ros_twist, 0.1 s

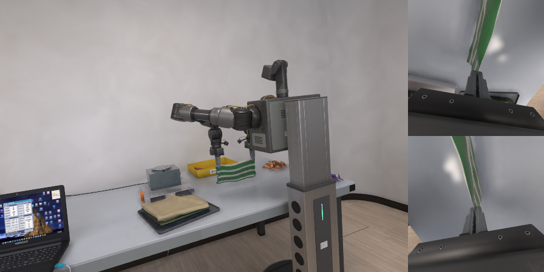R 376 8 164, 0 0 -100, 100 0 0, 3. L 376 271 165, -1 0 -100, -100 0 1, 3. Base. Camera -995 893 545, 92 -37 -12, -38 -92 -11

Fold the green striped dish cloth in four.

right_twist: {linear: {x: 0.000, y: 0.000, z: 0.000}, angular: {x: 0.00, y: 0.00, z: 0.00}}
right_gripper: {position: 0.005}
left_twist: {linear: {x: 0.000, y: 0.000, z: 0.000}, angular: {x: 0.00, y: 0.00, z: 0.00}}
left_gripper: {position: 0.004}
cmd_vel: {linear: {x: -0.002, y: 0.000}, angular: {z: 0.02}}
